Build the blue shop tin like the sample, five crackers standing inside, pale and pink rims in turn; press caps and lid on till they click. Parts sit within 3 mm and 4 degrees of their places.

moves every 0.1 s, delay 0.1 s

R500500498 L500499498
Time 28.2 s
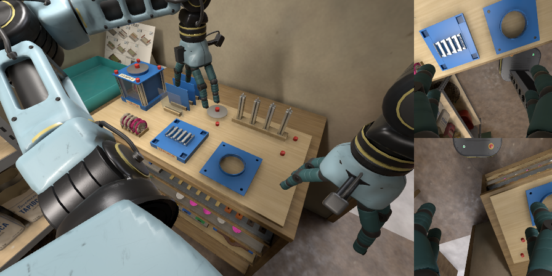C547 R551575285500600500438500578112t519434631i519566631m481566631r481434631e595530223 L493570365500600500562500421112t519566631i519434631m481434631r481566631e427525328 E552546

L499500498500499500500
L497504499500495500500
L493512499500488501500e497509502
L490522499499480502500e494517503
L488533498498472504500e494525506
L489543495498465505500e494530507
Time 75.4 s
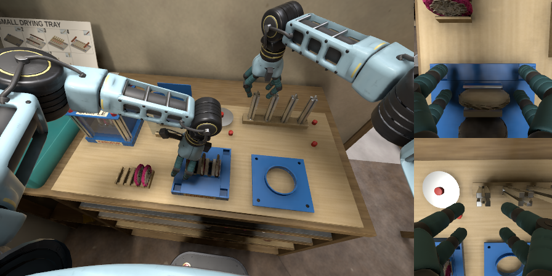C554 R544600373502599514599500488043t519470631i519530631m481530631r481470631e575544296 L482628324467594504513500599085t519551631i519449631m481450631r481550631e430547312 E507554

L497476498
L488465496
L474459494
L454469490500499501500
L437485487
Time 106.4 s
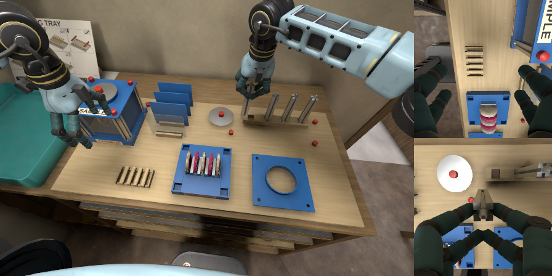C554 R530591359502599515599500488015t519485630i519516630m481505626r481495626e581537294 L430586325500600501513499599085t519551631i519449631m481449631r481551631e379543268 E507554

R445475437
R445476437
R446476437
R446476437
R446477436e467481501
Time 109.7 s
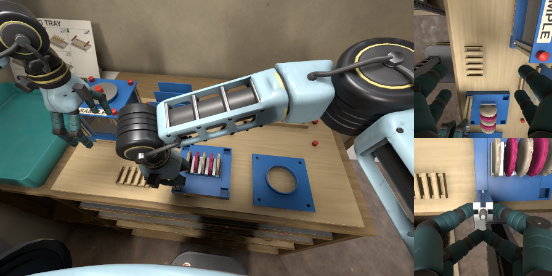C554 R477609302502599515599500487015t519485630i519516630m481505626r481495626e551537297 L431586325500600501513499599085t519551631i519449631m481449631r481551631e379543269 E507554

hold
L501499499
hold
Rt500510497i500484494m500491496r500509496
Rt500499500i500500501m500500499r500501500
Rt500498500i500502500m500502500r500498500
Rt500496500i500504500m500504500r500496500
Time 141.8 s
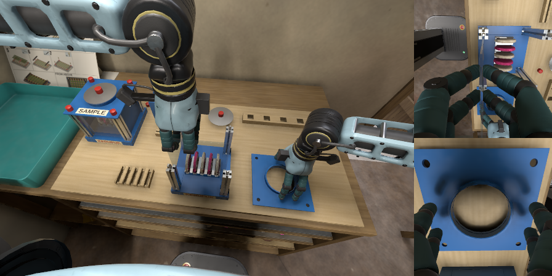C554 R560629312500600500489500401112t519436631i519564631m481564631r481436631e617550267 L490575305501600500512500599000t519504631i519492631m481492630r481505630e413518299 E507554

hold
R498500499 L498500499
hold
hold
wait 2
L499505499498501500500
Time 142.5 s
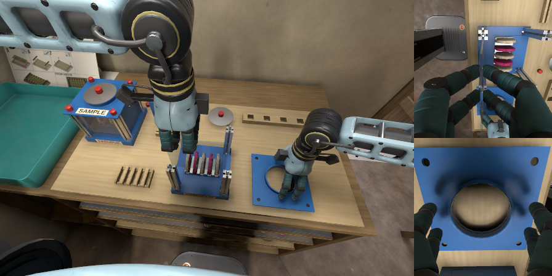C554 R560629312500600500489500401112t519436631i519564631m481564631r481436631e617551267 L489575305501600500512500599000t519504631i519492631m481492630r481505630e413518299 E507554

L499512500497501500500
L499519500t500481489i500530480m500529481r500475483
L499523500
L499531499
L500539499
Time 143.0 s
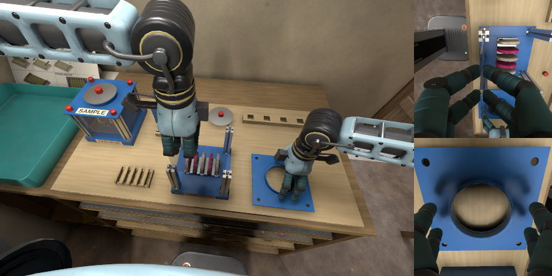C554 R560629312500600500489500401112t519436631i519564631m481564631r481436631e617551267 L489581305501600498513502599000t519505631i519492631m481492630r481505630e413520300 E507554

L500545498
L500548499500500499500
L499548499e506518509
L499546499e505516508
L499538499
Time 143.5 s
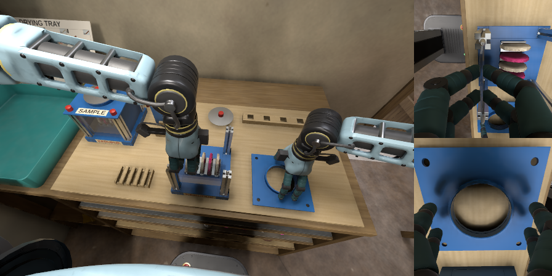C554 R560629312500600500489500401112t519436631i519564631m481564631r481436631e617551267 L489600305501600497513503599000t519505631i519492631m481492630r481505630e414527304 E507554

L499529498
L499517498
hold
hold
hold
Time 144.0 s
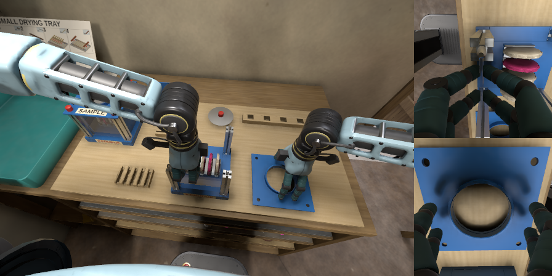C554 R559629312500600500489500401112t519436631i519564631m481564631r481436631e617550267 L489609305501600497513503599000t519505631i519492631m481492630r481505630e416531306 E507554

Lt500485492i500524486m500523487r500480488
Lt500495498i500509497m500508497r500493497
Lt500501500i500499500m500499500r500501500
Lt500503500i500497500m500497500r500503500
L499501499t500505500i500495500m500495500r500504500
Lt500517500i500485500m500485500r500515500
Lt500515500i500487500m500487500
Lt500509500i500493500m500493500
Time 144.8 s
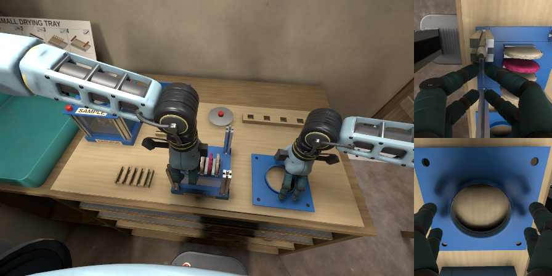C554 R559629312500600500489500401112t519436631i519564631m481564631r481436631e617550267 L489610305501600497513503599011t519513631i519485631m481485631r481512631e416531306 E507554

Lm500498500
hold
hold
L500497500
L500493499
L500484499
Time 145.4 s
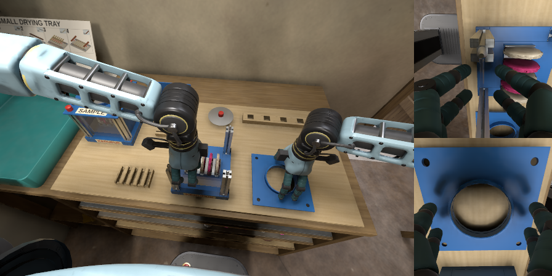C554 R560629312500600500489500401112t519436631i519564631m481564631r481436631e617550267 L489609305501600497513503599028t519522631i519478631m481478631r481522631e416531306 E507554

L499473500
L495459508
L490449519501500500500
L482456538
L474470556502500501500
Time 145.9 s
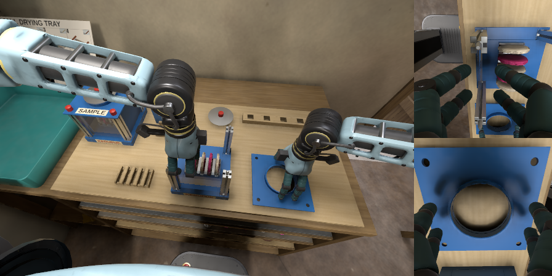C554 R559629312500600500489500401112t519436631i519564631m481564631r481436631e617551267 L488598307501600498513502599028t519522631i519478631m481478631r481522631e413527303 E507554

L468490569503500501500e486505494
L465504575503499501500e491509498
L464512577503499501500e496511502
L463515578504499501500e501513505
L463516578504499501500e507515509
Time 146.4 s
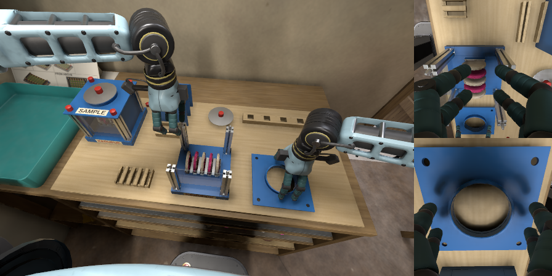C554 R560629312500600500489500401112t519436631i519564631m481564631r481436631e617550267 L476593337501600500512500599028t519522631i519478631m481478631r481522631e408530301 E507554

L464517577505499501500e512515511
L465518573e517515513
L468519566504499501500
L476522549
L485523531
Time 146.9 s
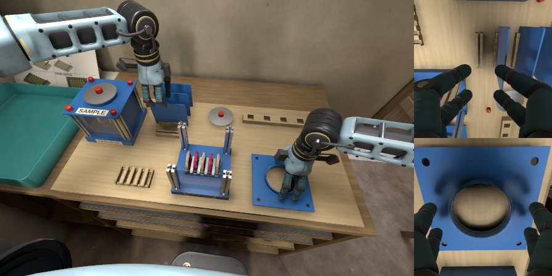C554 R560629311500600500489500401112t519436631i519564631m481564631r481436631e617551267 L464599364501600503511497599028t519522631i519478631m481478631r481522631e413535305 E507554

L493518514503500500500
L497510505
hold
L499501499
hold
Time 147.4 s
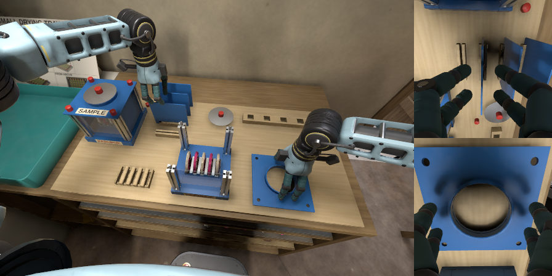C554 R560629311500600500489500401112t519436631i519564631m481564631r481436631e617550267 L460605372501600505511494599028t519522631i519478631m481478631r481522631e415538307 E507554

hold
L500508499t500495500i500506500m500505500r500496500
L501516499501501501500
L501522499t500495500i500506500m500505500r500496500
L501524500t500495500i500506500m500505500r500496500
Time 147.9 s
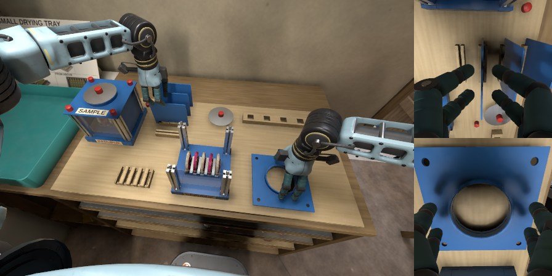C554 R560629311500600500489500401112t519436631i519564631m481564631r481436631e617550267 L460609372500600506512494599017t519517631i519483631m481482631r481519631e416540307 E507554

L500520500t500495500i500506500m500505500r500496500
L500514500t500495500i500506500m500505500r500496500
L499508499t500495500i500506500m500505500r500496500
Lt500495500i500506500m500505500r500496500
Lt500495500i500506500m500505500r500496501
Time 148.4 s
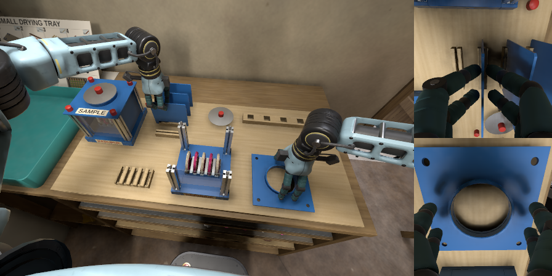C554 R560629311500600500489500401112t519436631i519564631m481564631r481436631e617550267 L460615373500600506512494599003t519510631i519491631m481489631r481514631e416543308 E507554

Li500502500m500505500r500496501
Lt500500499i500500499m500505500r500495500
Lm500501500r500494500
Lt500498499i500503499m500502499r500498499
L500498499t500490496i500515494m500513494r500488494
L500489498t500483492i500525486m500524486r500478487
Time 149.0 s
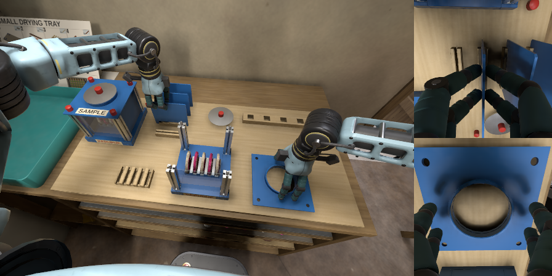C554 R560629311500600500489500401112t519436631i519564631m481564631r481436631e617550267 L460615373500600507512493599001t519509631i519492631m481492632r481509632e416543308 E507554

L500476497t500479488i500531479m500531479r500471480
L502457494500502500500m500529480r500471481
L505442490499505500500i500530480r500472482
L513431483499511500500t500480489
R500499499 L522428476499518500500
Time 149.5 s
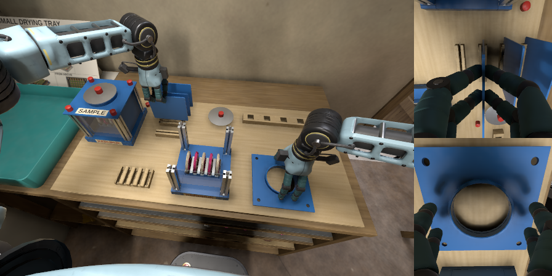C554 R560629311500600500489500401112t519436631i519564631m481564631r481436631e617550267 L460605371500600507514493599000t519507630i519494631m481494631r481507630e415538306 E507554

L533433468499527500500e506471495
L543442461498535501500e511474497
L550454456498540501500e516478500
L554464454497543501500e521483503
L555471454497545501500
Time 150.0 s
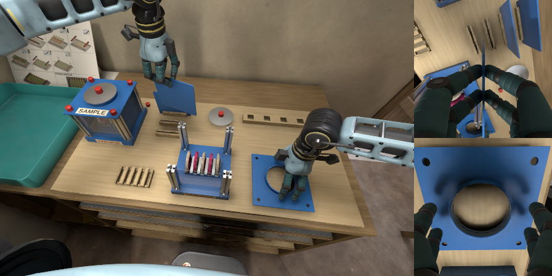C554 R560629312500600500489500401112t519436631i519564631m481564631r481436631e617550267 L474579359502600505548495587000t519507630i519494631m481494631r481507630e416527304 E507554

L555473454498545501500
L556474453498546502500
L556474453498545502500
L556476453498545502500
L554482454498544501500
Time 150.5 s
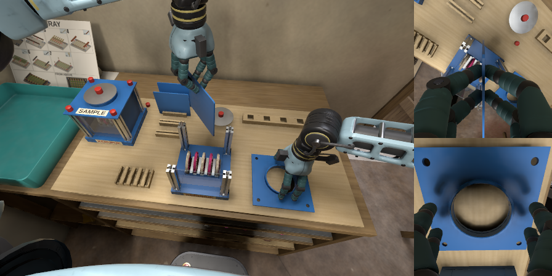C554 R560629311500600500489500401112t519436631i519564631m481564631r481436631e617551267 L496568341501600502590498543000t519507630i519494631m481494631r481507630e427522306 E507554

L548501459499540501500
L539520466499533501500
L526532477499522500500
L513533487
L504523494
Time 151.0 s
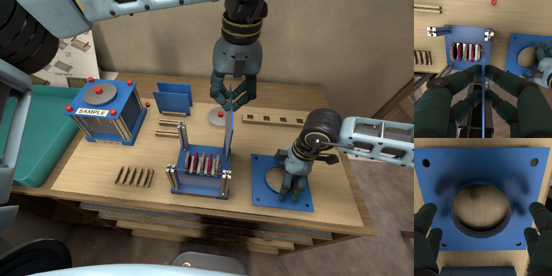C554 R559629312500600500489500401112t519436631i519564631m481564631r481436631e617551267 L514569326499600500600501492000t519507630i519494631m481494631r481507630e441522308 E507554

hold
hold
hold
hold
hold
L499506501500501500500e501500500
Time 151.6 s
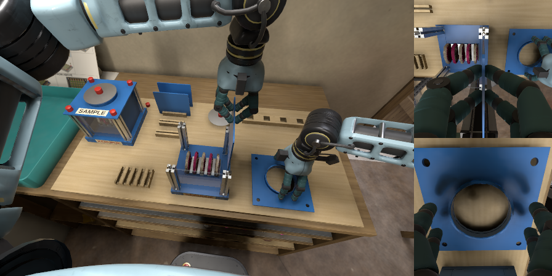C554 R559629312500600500489500401112t519436631i519564631m481564631r481436631e617551267 L516575325499600500599501488000t519507630i519494631m481494631r481507630e441525309 E507554

L499513502500502500500
L499519502
L499523500
L498530499
L498539499
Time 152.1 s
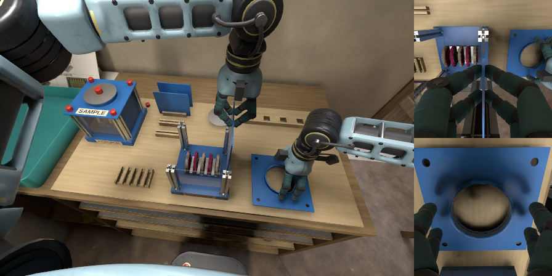C554 R559629312500600500489500401112t519436631i519564631m481564631r481436631e617551267 L516581326499600500599501487000t519507630i519494631m481494631r481507630e441526310 E507554

L498545499
L499549499
L499549499
L499547499500500499500
L498539499
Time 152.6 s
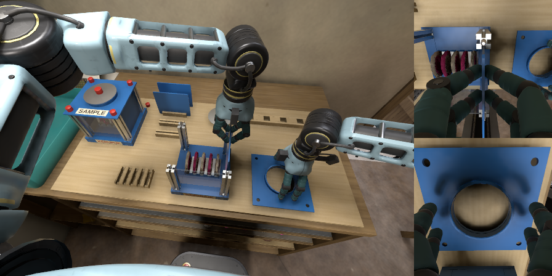C554 R559629312500600500489500401112t519436631i519564631m481564631r481436631e617551267 L516598326499600499599501487000t519507630i519494631m481494631r481507630e442534312 E507554

L499529499
L499517499t500481490m500529480
hold
L499502499
hold
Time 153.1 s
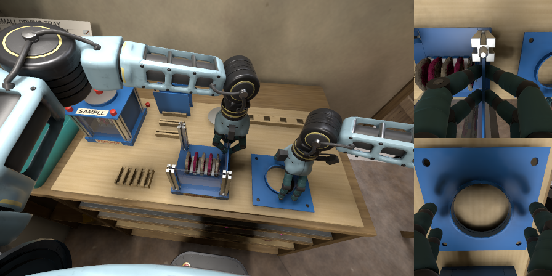C554 R559629312500600500489500401112t519436631i519564631m481564631r481436631e617551267 L516610326500600499599500487000t519507630i519494631m481494631r481507630e442539313 E507554

hold
Lt500485493i500524486m500523486r500478487
Lt500495498i500509496m500508496r500492496
Lt500501500i500499500m500499500r500501500
Lt500503500i500497500m500497500r500503500
Lt500505500i500495500m500495500r500505500
Lt500515500i500484500m500484500r500514500
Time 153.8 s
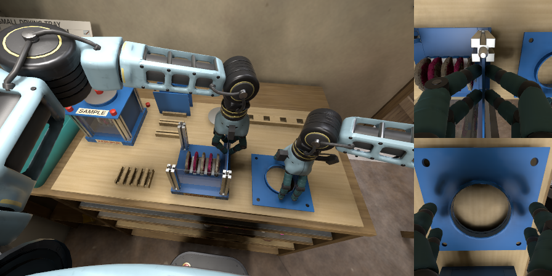C554 R559629312500600500489500401112t519436631i519564631m481564631r481436631e617551267 L516610326500600499599500487002t519510631i519491631m481492631r481510631e442539313 E507554

Lt500513500i500486500m500486500r500512500
Lt500508500i500491500m500491500r500508500
hold
hold
hold
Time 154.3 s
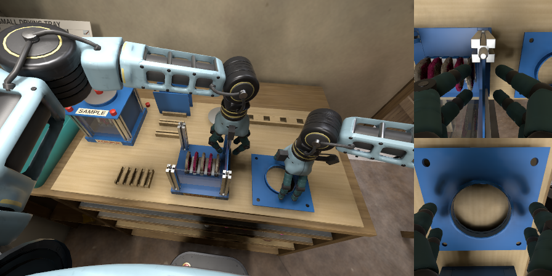C554 R559629312500600500489500401112t519436631i519564631m481564631r481436631e617551267 L516610326500600499599500487028t519522631i519478631m481478631r481522631e442539313 E507554

L499497499
L499494499
L499485499
L498474500500499500500
L493459505500495500500
L486450512500490500500
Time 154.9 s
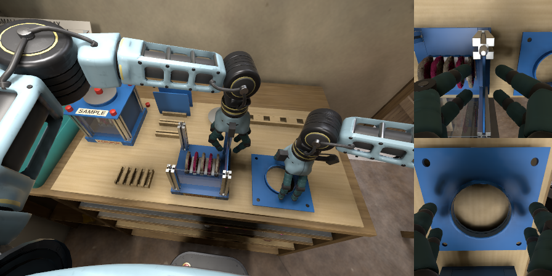C554 R559629312500600500489500401112t519436631i519564631m481564631r481436631e617551267 L516606326500600499599500487028t519522631i519478631m481478631r481522631e442538312 E507554

L473456526500479499500e480480494
L461470539500469499500
L452489550500461498500
L448504554501458499500
L447513555501457499500
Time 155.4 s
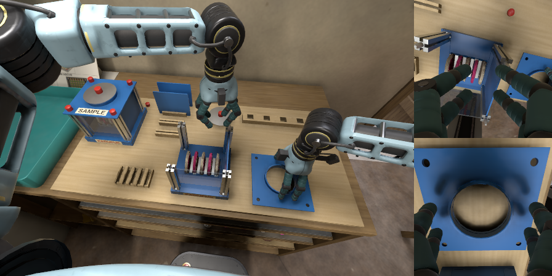C554 R559629312500600500489500401112t519436631i519564631m481564631r481436631e617550267 L505591338501600499599499517028t519522631i519478631m481478631r481522631e433531311 E507554

L447517555501457499500
L447518555502456499500
L446518556502456500500
L446518556502456500500
L447517555502457500500
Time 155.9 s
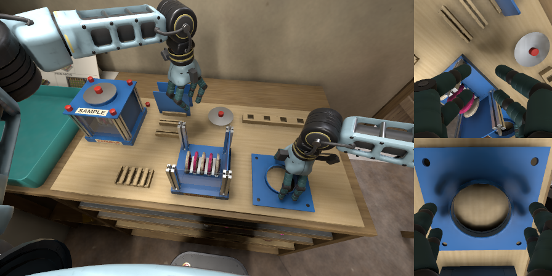C554 R559629311500600500489500401112t519436631i519564631m481564631r481436631e617550267 L485597360503600501571497570028t519522631i519478631m481478631r481522631e425535310 E507554

L450517552503459500500
L454515548503462500500
L463513538503469501500
L473509528502477501500
L484505516502486501500
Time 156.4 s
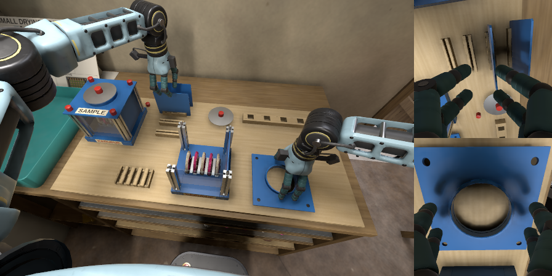C554 R560629311500600500489500401112t519436631i519564631m481564631r481436631e617550267 L465604381502600504523495597028t519522631i519478631m481478631r481522631e428541311 E507554

hold
hold
L499500499
hold
hold
